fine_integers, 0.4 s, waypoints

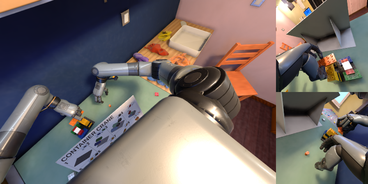R 516 -79 93, 1 1 -100, -38 92 1, 50, tips 17 13 124, 27 80 125, 6 80 125, -13 40 66. L 475 114 145, -2 1 -100, 81 59 -1, 14, tips 17 -25 108, 26 -66 109, 6 -44 66, -13 -41 58. Base. Camera 101 -44 737, 38 -34 -86, -66 -75 0
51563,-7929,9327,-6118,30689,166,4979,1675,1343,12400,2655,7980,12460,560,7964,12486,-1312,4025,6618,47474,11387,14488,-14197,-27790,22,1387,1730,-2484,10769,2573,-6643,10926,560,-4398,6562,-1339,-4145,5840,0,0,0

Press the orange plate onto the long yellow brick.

51545,-7946,9331,-6118,30690,177,4988,1667,1376,12398,2648,7953,12453,560,7971,12482,-1335,4060,6593,47416,11360,12176,-15079,-27415,47,0,1820,-2649,10663,2570,-6195,10724,560,-4400,6554,-1324,-4099,5876,6,0,4
